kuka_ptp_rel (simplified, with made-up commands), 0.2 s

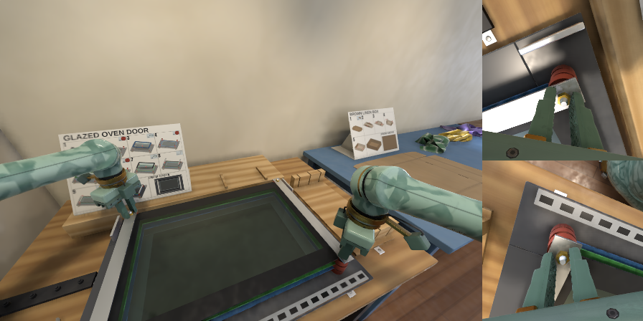R joints 84 60 -72 121 125 -119 -134, 438 -264 131, 0 0 -100, -81 59 0, 17. L joints 107 54 -101 83 125 -101 134, 565 365 129, 0 0 -100, 96 -28 0, 17. Torso joints 246. Base. Head 0 30. Camera 196 0 536, 87 0 -50, 0 -100 0

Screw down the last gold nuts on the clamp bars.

R: PTP_REL {A1 0.05, A2 0.05, A3 0.00, A4 0.07, A5 0.08, A6 -0.03, A7 0.05}
R: GRIP(15.6)
L: PTP_REL {A1 0.04, A2 0.06, A3 -0.01, A4 0.10, A5 0.03, A6 -0.04, A7 0.07}
